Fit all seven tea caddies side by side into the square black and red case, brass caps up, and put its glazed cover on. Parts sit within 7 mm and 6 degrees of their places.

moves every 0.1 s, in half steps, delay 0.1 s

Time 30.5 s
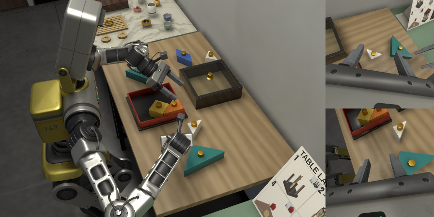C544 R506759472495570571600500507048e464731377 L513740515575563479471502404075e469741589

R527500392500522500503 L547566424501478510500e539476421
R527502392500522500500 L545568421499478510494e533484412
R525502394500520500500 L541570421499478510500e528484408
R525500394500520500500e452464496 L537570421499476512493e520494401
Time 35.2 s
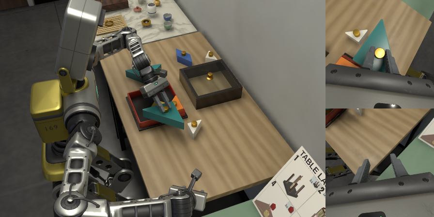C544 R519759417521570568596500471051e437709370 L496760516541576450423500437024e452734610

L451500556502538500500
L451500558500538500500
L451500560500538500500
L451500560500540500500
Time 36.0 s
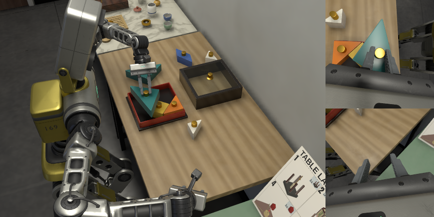C544 R519759417521570568596500471051e437709370 L475760541507576435401500489024e419730625

L471518534502522500500
L484514519502512500500
hold
hold
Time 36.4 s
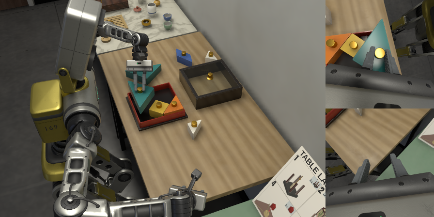C544 R519759417521571568596500471051e437709370 L468763548496576436400500506024e412729626

hold
L502518500
L502534500
L500538500
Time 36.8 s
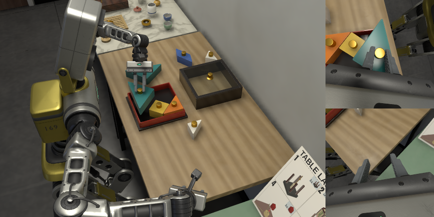C544 R519759417521571568596500471051e437709370 L468766548496576436400500506024e412729626

L500532500
L500532500
L500530500
L498530498e500502500
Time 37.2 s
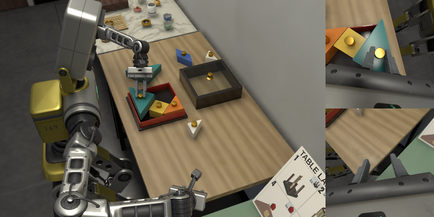C544 R519759417521571568596500471051e437709370 L468773548496576436400500506024e412731626

L496530496e500502500
L498526498e502504498
L498522498e502504498
hold
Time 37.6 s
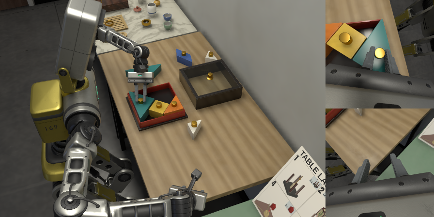C544 R519759417521571568596500471051e437709370 L468779547496576436400500506024e412732625

hold
L500500500
hold
L500502500500500500518
hold
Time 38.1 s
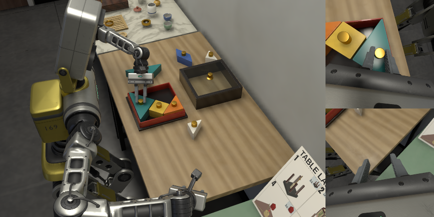C544 R519759417521571568596500471051e437709370 L468780547496576436400500506024e412732625

hold
hold
L500496502
L501486516500494500500
L501474534502488500500
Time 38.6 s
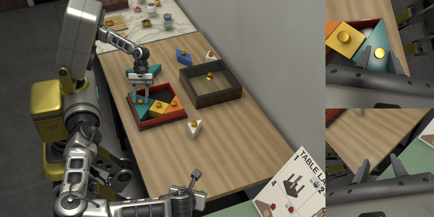C544 R519759417521571568596500471051e437709370 L468780547496576436400500506042e412732625

L503474562502480500503
L503482585502474500504
L504492599504470500500
L504498601504470500500
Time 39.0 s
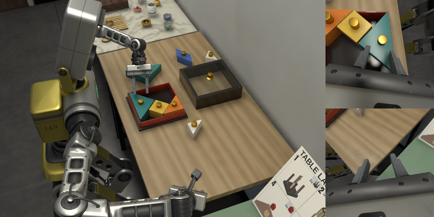C544 R519759417521570568596500471051e437709370 L468776560505577437400500492046e401725626

L506500601504468500500
L506500601504468502504
L503500603504468502500
L503502603504468502500
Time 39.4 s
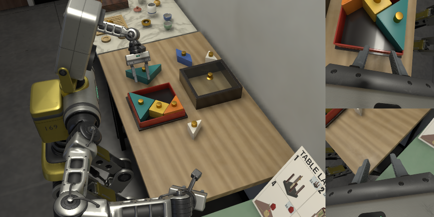C544 R519759417521570568596500471051e437709370 L469775582519579442405500469050e389718624

L504502601504470502500e475490492
L502502596504470502500e482498495
L501500580504476500500
L501500556502482500503
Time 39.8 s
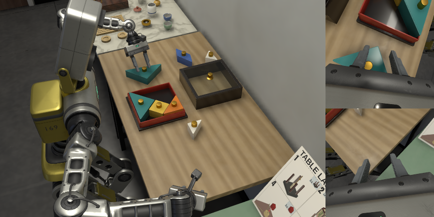C544 R519759417521571568596500471051e437709370 L469775604530581449414499448050e383715622

L501502530
hold
L500500500502500500500
L500500498
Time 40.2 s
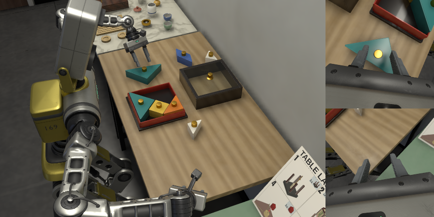C544 R519759417521571568596500471051e437709370 L470775612534581452419500441053e382715622

hold
hold
L502520500500500500496
L502538500500500500489
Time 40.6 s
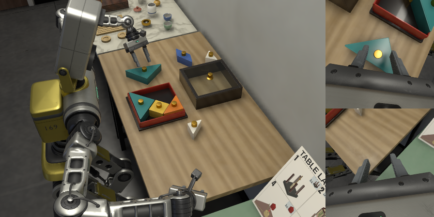C544 R519759417521571568596500471051e437709370 L470775611534582453419500441053e382715622

L502542500
L500534500
L500520500
hold
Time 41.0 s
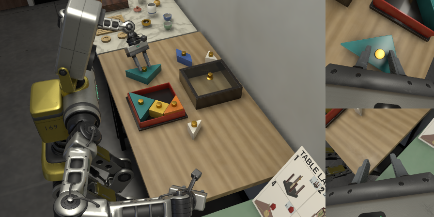C544 R519759417521571568596500471051e437709370 L470783611534582453419500442042e384716623

L500500500
L498500500500500500468
hold
L500500500
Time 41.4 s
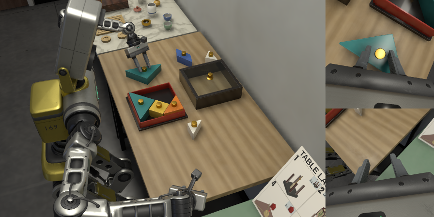C544 R519759417521571568596500471051e437709370 L470784611534582453419500441037e385716623

hold
hold
hold
L500476498
L503450492
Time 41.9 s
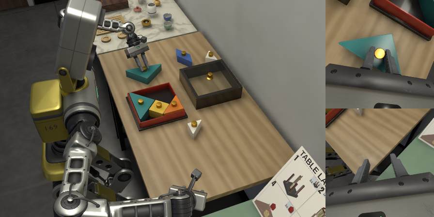C544 R519759417521571568596500471051e437709370 L470784611534582453419500441024e385716623

L506428476500498500500
L510420457500496500500
L515430435500496500500
L519450417498496498500
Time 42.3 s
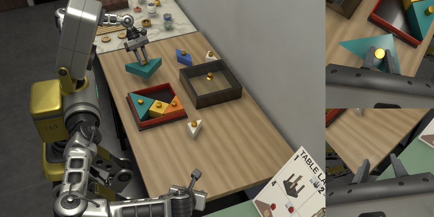C544 R519759417521571568596500471051e437709370 L472769605535582454420500440024e382714622

L522472404498494500500
L524486400500494500500
L524494400500494500500
L522496405498494500500
